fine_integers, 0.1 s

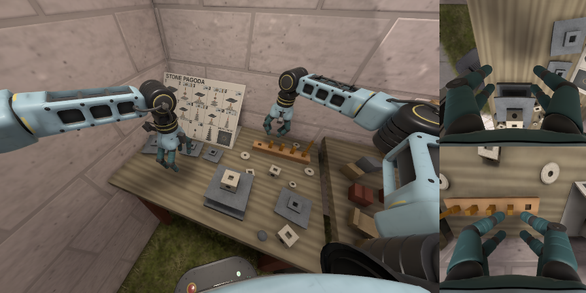R 547 -364 827, 0 0 -100, 57 82 0, 23, tips 19 -20 131, 19 19 131, -19 20 131, -19 -20 131. L 468 47 857, -1 0 -100, 82 -57 -1, 65, tips 19 40 131, 19 -40 131, -19 -40 131, -19 40 131. Base. Camera 132 -20 1252, 66 -16 -74, -23 -97 0
54684,-36432,82738,9414,29971,45,2298,1860,-1973,13105,1857,1946,13072,-1857,1991,13123,-1857,-1991,13129,46792,4682,85710,-27836,-14537,150,6455,1858,4027,13058,1857,-4048,13122,-1857,-4028,13140,-1857,3975,13092,0,0,0

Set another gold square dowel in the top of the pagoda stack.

55688,-37974,80830,9403,29938,-9,2290,1859,-1975,13109,1857,1904,13065,-1857,1966,13135,-1857,-1984,13156,46785,4687,85709,-27833,-14537,160,6423,1858,4024,13057,1857,-4010,13122,-1857,-4079,13137,-1857,4009,13094,-10,18,0
